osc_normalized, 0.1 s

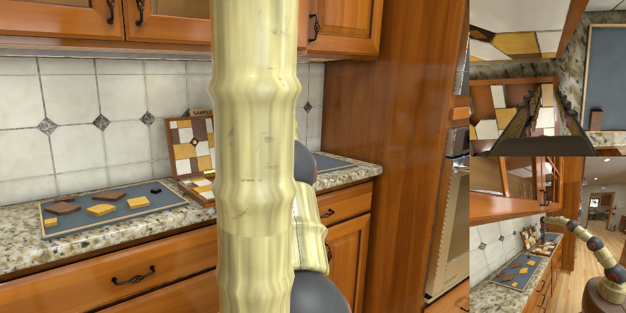R 541 -588 43, 0 0 -100, -34 -94 0, 33. Base. Camera -121 322 351, 61 -76 -23, -78 -63 -2

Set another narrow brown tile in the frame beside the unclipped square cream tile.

[0.000, 0.000, 0.024, 0.000, 0.000, 0.000, 0.38, 0.000, 0.000, 0.000]
